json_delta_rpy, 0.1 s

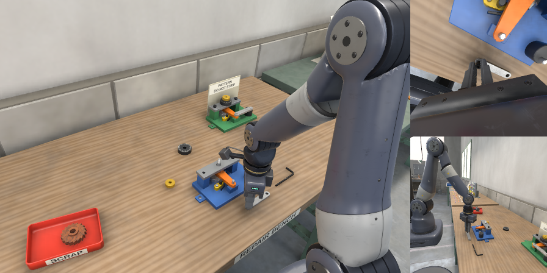R 354 -81 29, -1 0 -100, 72 -70 0, 12. Base. Camera 14 365 641, 63 -51 -59, -60 -80 5

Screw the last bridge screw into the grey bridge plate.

{"arm": {"position": {"x": -0.4, "y": -0.1, "z": 2.8}, "grip": 0.00}}
